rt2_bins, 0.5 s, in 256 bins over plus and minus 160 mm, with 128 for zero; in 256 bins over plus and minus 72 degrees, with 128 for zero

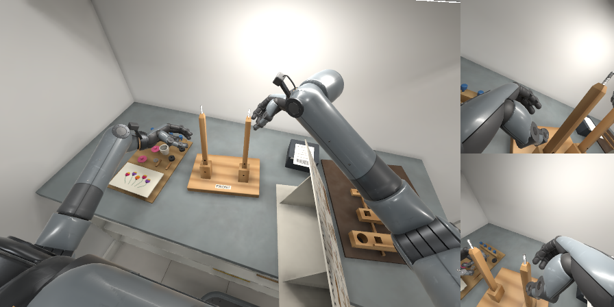R 610 86 286, -26 54 -80, 97 19 -18, 36, tips 17 20 123, 26 73 125, 6 73 125, -15 73 121. L 563 333 173, 17 -90 -39, -97 -23 11, 41, tips 17 -20 124, 26 -78 125, 6 -78 124, -13 -40 67. Base. Head 17 49. Camera 125 23 685, 63 20 -75, 30 -95 0

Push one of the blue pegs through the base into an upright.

0 128 128 128 128 128 128 159 128 128 128 128 128 128 128 128 128 128 128 128 142 142 128 161 136 126 211 128 121 126 128 133 127 128 132 127 128 128 126 128 128 128 128 128
